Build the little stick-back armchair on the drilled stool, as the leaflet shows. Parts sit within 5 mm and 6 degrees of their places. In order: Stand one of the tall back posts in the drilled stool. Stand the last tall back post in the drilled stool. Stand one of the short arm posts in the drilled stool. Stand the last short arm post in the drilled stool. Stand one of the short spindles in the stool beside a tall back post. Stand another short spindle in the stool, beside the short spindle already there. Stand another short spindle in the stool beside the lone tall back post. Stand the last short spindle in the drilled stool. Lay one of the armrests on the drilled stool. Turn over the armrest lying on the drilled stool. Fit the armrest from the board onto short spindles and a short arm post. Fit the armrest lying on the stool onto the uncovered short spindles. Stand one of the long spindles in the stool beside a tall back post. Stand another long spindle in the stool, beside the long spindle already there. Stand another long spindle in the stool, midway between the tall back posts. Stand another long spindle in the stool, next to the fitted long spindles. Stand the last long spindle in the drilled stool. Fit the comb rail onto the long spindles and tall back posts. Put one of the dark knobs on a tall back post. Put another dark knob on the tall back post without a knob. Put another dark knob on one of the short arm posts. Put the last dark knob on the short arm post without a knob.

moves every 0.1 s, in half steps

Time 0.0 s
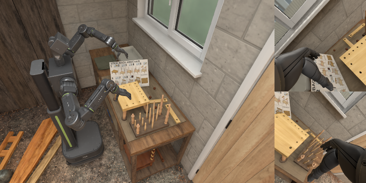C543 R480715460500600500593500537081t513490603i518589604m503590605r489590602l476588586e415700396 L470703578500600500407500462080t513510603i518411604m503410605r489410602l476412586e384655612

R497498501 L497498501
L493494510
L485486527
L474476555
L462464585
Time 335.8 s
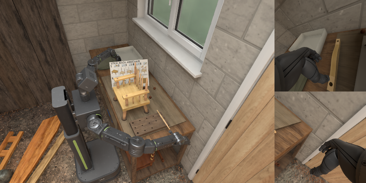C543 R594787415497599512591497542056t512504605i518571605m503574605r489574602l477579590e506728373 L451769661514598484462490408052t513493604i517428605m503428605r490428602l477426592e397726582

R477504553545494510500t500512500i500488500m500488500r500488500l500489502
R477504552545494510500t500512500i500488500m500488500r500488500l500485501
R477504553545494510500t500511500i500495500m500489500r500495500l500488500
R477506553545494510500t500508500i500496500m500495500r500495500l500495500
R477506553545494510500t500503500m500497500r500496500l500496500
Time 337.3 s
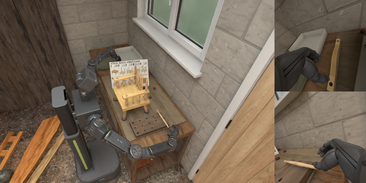C543 R579790454472543586588476541024t513521605i518558605m503558605r490558602l477560592e504761380 L451769661514598484462490408052t513493604i517428605m503428605r490428602l477426592e397726582

R484518537529496507500e492554546
R489522522518498504500
R493520508
R496512501504500501500
R498504499
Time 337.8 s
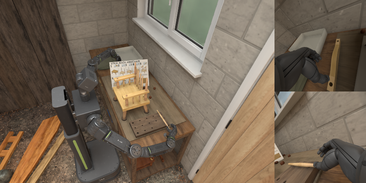C543 R577793458470533590588474539024t513521605i518558605m503558605r490558602l477560592e503768386 L451769661514598484462490408052t513493604i517428605m503428605r490428602l477426592e397726582

hold
hold
hold
R499510496
R498520493e496516518
R498528493e497520524
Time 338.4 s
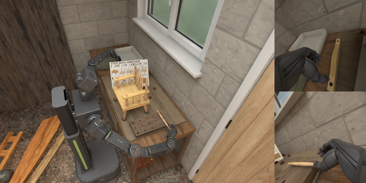C543 R578795457470533589588474539024t513521605i518558605m503558605r490558602l477560592e503769387 L451769661514598484462490408052t513493604i517428605m503428605r490428602l477426592e397726582

R498528493e496520526
R497522495
hold
hold
hold
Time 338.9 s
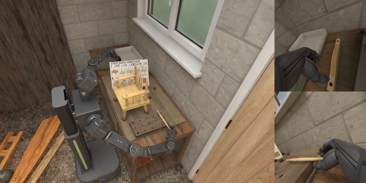C543 R577799457470533590588474539024t513521605i518558605m503558605r490558602l477560592e502772390 L451769661514598484462490408052t513493604i517428605m503428605r490428602l477426592e397726582

hold
R501500498
R501502498t500503500i500497500m500497500r500497500l500497500
R499502497t500505500i500495500m500494500r500495500l500495500
Rt500505500i500495500r500495500l500495500
Rt500505500i500495500m500494500r500495500l500495500
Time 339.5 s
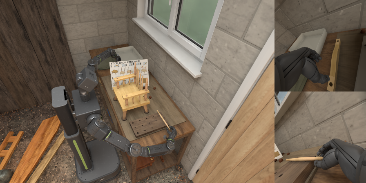C543 R578800457470533590588474539015t513525605i517553605m503552606r490553602l477555592e502772391 L451769661514598484462490408052t513493604i517428605m503428605r490428602l477426592e397726582

Rt500505500i500495500m500494500r500495500l500494500
Rt500505500i500495500m500494500r500495500l500495500
Rt500505500i500495500m500494500r500495500l500494500
Rt500505500i500494500m500494500r500495500l500494500
Rt500504499i500498499m500499499r500494500l501494500
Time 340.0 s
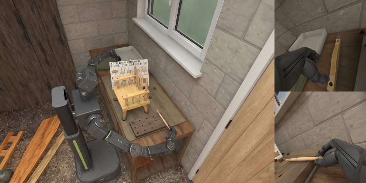C543 R578800457470533590589474539004t513530605i518548606m503544606r489545602l476546592e502772390 L451769661514598484462490408052t513493604i517428605m503428605r490428602l477426592e397726582

Rt500505498i500498499
hold
hold
Ri500497499
hold
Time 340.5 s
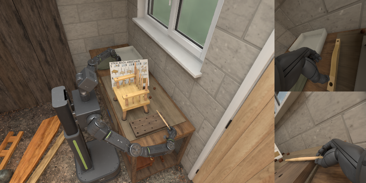C543 R578800457470533590589474539004t513531604i518549606m503546605r489542602l477543592e502772390 L451769661514598484462490408052t513493604i517428605m503428605r490428602l477426592e397726582

hold
R497480495495500496500e495502490
R497460491489498494500e494496473
R496438486482498492500
R496430486480498489500
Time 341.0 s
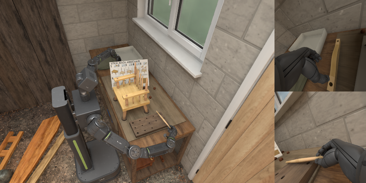C543 R577793455471540587587474541004t512531604i518549606m503546605r489542602l477543592e501771386 L451769661514598484462490408052t513493604i517428605m503428605r490428602l477426592e397726582

R495424488478498489500
R492424491478496489500
R489422494476496490500
R488422498474496490500
R485424501474496490500t502503499
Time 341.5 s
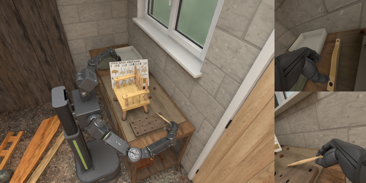C543 R576778454473557577584476548004t512531604i518549606m503546605r489542602l477543592e502761376 L451769661514598484462490408052t513493604i517428605m503428605r490428602l477426592e397726582

R484424505474496490500
R482426509474496490500e513438485
R481426515472496489500e515436492
R477428520472496489500t500504499i499496498
R476430524472498489500
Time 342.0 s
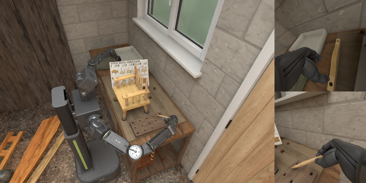C543 R572763457476574563581480555003t513531604i518548605m503546605r489542602l477543592e504748372 L451769661514598484462490408052t513493604i517428605m503428605r490428602l477426592e397726582

R474434529470498488500
R472436535470498488500
R470440541466496487500
R471444545463498484500
R472450550461498483500
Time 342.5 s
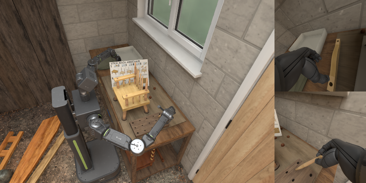C543 R567751465483589543579486560003t513531604i517548605m503546605r489542602l477543592e508738376 L451769661514598484462490408052t513493604i517428605m503428605r490428602l477426592e397726582

R472456554460500481500e525444559
R472464556458500480500e522438562
R471470558458500480500e519436567
R472476556460500481500
R475480551464500482500
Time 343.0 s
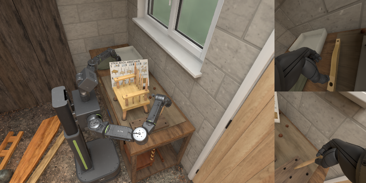C543 R561745476496599514577494563003t513531604i517548605m503546605r489542602l477543592e512726389 L451769661514598484462490408052t513493604i517428605m503428605r490428602l477426592e397726582

R481478540471500486500
R485476529478500489500e504460547
R489472515485500493500e500460534
R494470506e496466518
R496478501e496474511
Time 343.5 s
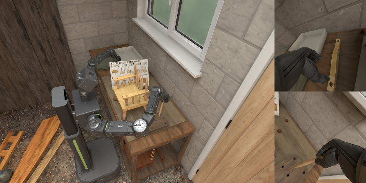C543 R559740481502600501577498564003t513531604i517548605m503546605r489542602l477543592e513717398 L451769661514598484462490408052t513493604i517428605m503428605r490428602l477426592e397726582

Re496482505
hold
R499498497
hold
hold
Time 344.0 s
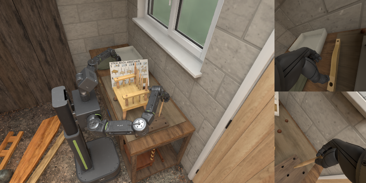C543 R559739481502600501577498564003t513531604i517548605m503546605r489542602l477543592e512715398 L451769661514598484462490408052t513493604i517428605m503428605r490428602l477426592e397726582

R499478497e496482505
R497456495500498500500e492466506
R495440488500496500500e487452502
R490442480500492500500e485456493
R486462472500488500500e486470479
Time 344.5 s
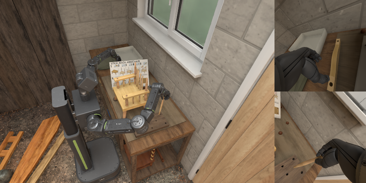C543 R558730480502600501575498566003t513531604i517548605m503546605r489542602l477543592e510708398 L451769661514598484462490408052t513493604i517428605m503428605r490428602l477426592e397726582

R482486471500484500500e492492472
R478498491499482502500
R473498519499482502500
R469486557499484502500
R466474588499486502500e499472575
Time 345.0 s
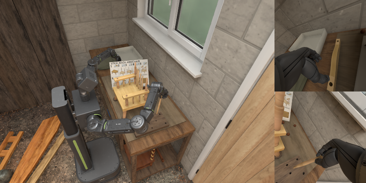C543 R553728483501600500566499575003t513531604i517548605m503546605r489542602l477543592e510707397 L451769661514598484462490408052t513493604i517428605m503428605r490428602l477426592e397726582

R465464609500486500500e492460598
R465458617500488500500e485458613
R465454621500488500500e477468623
R465454623500488500500
R464454625502488501500
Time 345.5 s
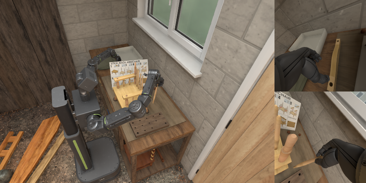C543 R546719509500600499559500581003t513531604i517548605m503546605r489542602l477543592e507699420 L451769661514598484462490408052t513493604i517428605m503428605r490428602l477426592e397726582

R461454622503490499500
R455452609503490499500
R449454589501490498500
R441456548500490500500e449476561
R434462508500492500500e478464497
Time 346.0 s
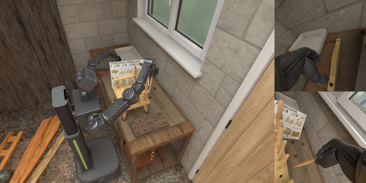C543 R536710529500600500553500585003t513531604i517548605m503546605r489542602l477543592e495696446 L451769661514598484462490408052t513493604i517428605m503428605r490428602l477426592e397726582

R432466470503494499500e503450438
R432474449502496501500e510454417
R444488451e510466428
R461504464499498502500
R479518481
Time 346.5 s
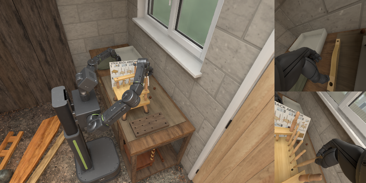C543 R525706522501600500551499586003t513531604i517548605m503546605r489542602l477543592e496687432 L451769661514598484462490408052t513493604i517428605m503428605r490428602l477426592e397726582

R491526489
R498520493
hold
R499502496
hold
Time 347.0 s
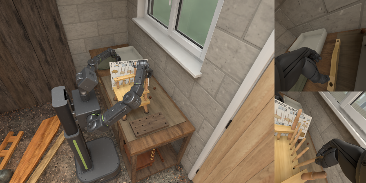C543 R524710521500600500550500586003t513531604i517548605m503546605r489542602l477543592e498688430 L451769661514598484462490408052t513493604i517428605m503428605r490428602l477426592e397726582

hold
hold
hold
hold
R497498495
hold
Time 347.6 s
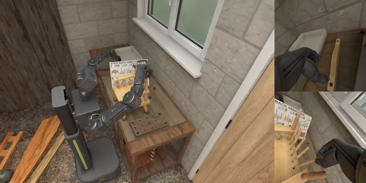C543 R524710521500600500550500586003t513531604i517548605m503546605r489542602l477543592e498688430 L451769661514598484462490408052t513493604i517428605m503428605r490428602l477426592e397726582

hold
hold
R502502494
R502506492
R502510492
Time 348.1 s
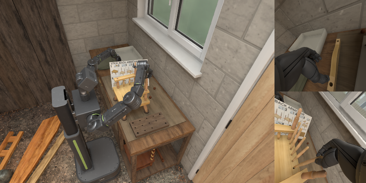C543 R525710520500600500550500586003t513531604i517548605m503546605r489542602l477543592e498688429 L451769661514598484462490408052t513493604i517428605m503428605r490428602l477426592e397726582

R502510492
R502514494
R500518494
R499520496t500505498r500499500l500499500
R499520496
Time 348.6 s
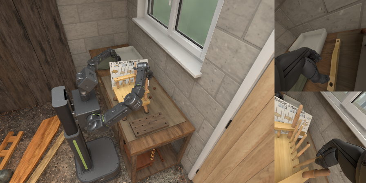C543 R525714520500600500550500586003t513531604i517548605m503546605r489541602l477543592e500690427 L451769661514598484462490408052t513493604i517428605m503428605r490428602l477426592e397726582

R499514497
hold
hold
hold
R490506499
R483514501
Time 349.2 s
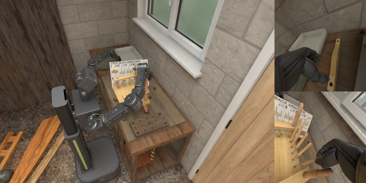C543 R525716520500600500550500586003t512531604i517548605m503546605r489541602l477542592e500690427 L451769661514598484462490408052t513493604i517428605m503428605r490428602l477426592e397726582

R476518503
R474520502t500503499i500497499
R482514503t500501500i500499500
R490506499t500499500i500501500m500501500r500501500l500501500
Rt500499500r500502500l500502500
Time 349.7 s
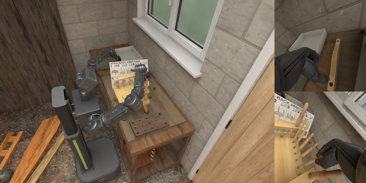C543 R521719521500600500550500586004t512530604i518548605m503546605r489541602l477542592e500690427 L451769661514598484462490408052t513493604i517428605m503428605r490428602l477426592e397726582

Rt500498500i500502500m500503500r500503500l500503500
Rt500498500i500503500m500503500r500503500l500503500
Rt500497500i500503500m500503500r500503500l500503500
Rm500505500r500507500l500506500
Rr500509500l500506500
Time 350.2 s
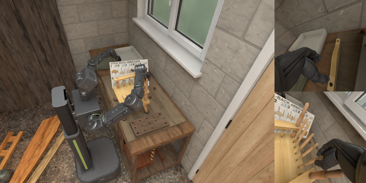C543 R521719521500600500550500586012t512527604i518552605m503550605r489546602l477547592e500690427 L451769661514598484462490408052t513493604i517428605m503428605r490428602l477426592e397726582

Ri500501500l500506500
R499494497t500497500i500503500m500503500r500506500l500507500
R499476497t500496500i500504500m500504500r500505500l500507500e489490509
R499452497m500503500e482482515
R494422498e474476523
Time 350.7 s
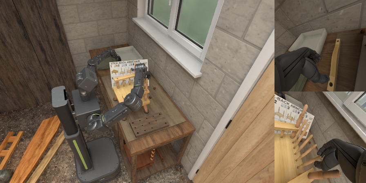C543 R521717521500600500550500586019t512524604i518555605m503556605r489556602l477557592e499689427 L451769661514598484462490408052t513493604i517428605m503428605r490428602l477426592e397726582

R485404500e465470531
R459412504e456458526
R430432509e452454520
R401456515e452454512
R381470519
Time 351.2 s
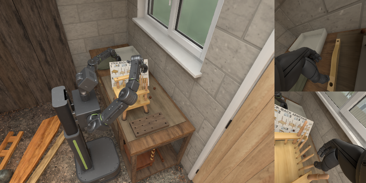C543 R511700523500600500550500586021t512523604i518556605m503556605r489557602l477558592e490680431 L451769661514598484462490408052t513493604i517428605m503428605r490428602l477426592e397726582

R374476521
R374480519e446462516
R396486515e445464514
R424490509e455472511
R457494503
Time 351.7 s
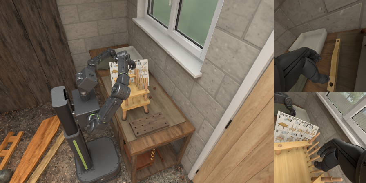C543 R487696527500600500550500586021t512523604i518556605m503556605r489557602l477558592e480672433 L451769661514598484462490408052t513493604i517428605m503428605r490428602l477426592e397726582

hold
hold
R499500497
hold
hold
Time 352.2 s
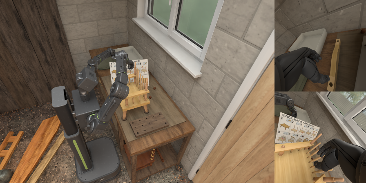C543 R485696527500600500550500586021t512523604i518556605m503556605r489557602l477558592e478672433 L451769661514598484462490408052t513493604i517428605m503428605r490428602l477426592e397726582

hold
R499498496
R499492496e499494504 L499490496e504494499
R499480496e499482504 L499478496e504482499
R499464497e499468504 L499464496e504466499
R497450497e500456506 L497450495e504456499
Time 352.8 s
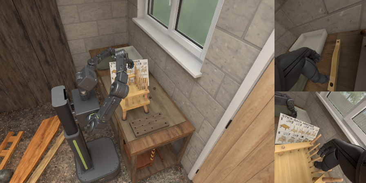C543 R485694527500600500550500586021t512523604i518556605m503556605r489557602l477558592e478669433 L451766661514598484462490408052t513493604i517428605m503428605r490428602l477426592e397723582

R497438497e498450508 L497436495e506446500
R499438496e498448508 L497434495e506446500
R499440496e498450506 L499438496e506446500
R499446497e500450506 L499444496e506450500
R499446497e500450506 L499446497e506448500
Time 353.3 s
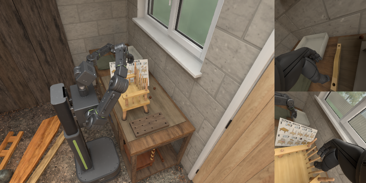C543 R485681527500600500550500586021t512523604i518556605m503556605r489557602l477558592e478658434 L451754661514598484462490408052t513493604i517428605m503428605r490428602l477426592e397712582

R499446497e500450506 L499446497e506448500
R499446497e499450504 L499444496e506448500
R497450495e501450504 L499448496e504450499
R497448495e501450504 L499446496e504450499
R499448496e501450504 L497448495e504450499
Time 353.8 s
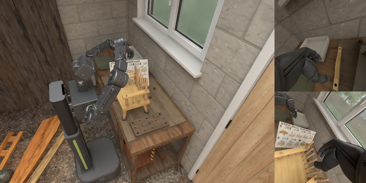C543 R485670527500600500550500586021t512523604i518556605m503556605r489557602l477558592e478647434 L451743661514598484462490408052t513493604i517428605m503428605r490428602l477426592e397701582

R499448497e501450504 L497446495e504450499
R499448497e501448504 L497446495e504450499
R497448497e501448504 L499446496e504448499
R499454496e501448503 L499452496e504450499
R499466496e502456501 L499464496e504458499
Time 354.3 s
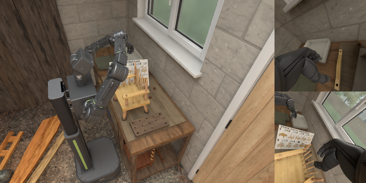C543 R485659528500600500550500586021t512523604i518556605m503556605r489557602l477558592e478636434 L451732661514598484462490408052t513493604i517428605m503428605r490428602l477426592e397690582

R499480496
L497490495
hold
hold
hold
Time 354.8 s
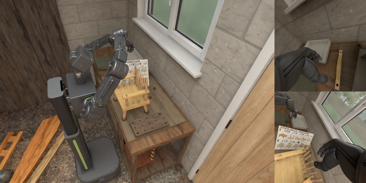C543 R485657528500600500550500586021t512523604i518556605m503556605r489557602l477558592e478632433 L451730661514598484462490408052t513493604i517428605m503428605r490428602l477426592e397687582

hold
B500502500
B500509500
B500519500
B500529500
B500538500
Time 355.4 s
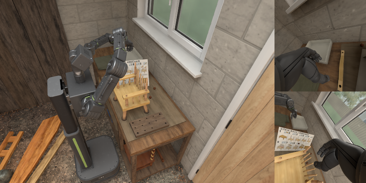C543 R483657533500600500550500586021t512523604i518556605m503556605r489557602l477558592e475632440 L449729666514598484462490408052t513493604i517428605m503428605r490428602l477426592e394687589

B500546500
B500551499
L499498497 B500554499
B500555500
B500555500
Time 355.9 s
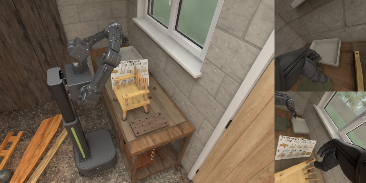C543 R472657558500600500550500586021t512523604i518556605m503556605r489557602l477558592e465632464 L438730692514598484462490408052t513493604i517428605m503428605r490428602l477426592e384687613

B500553500
B500549500
B500543500
B500535500
B500526500
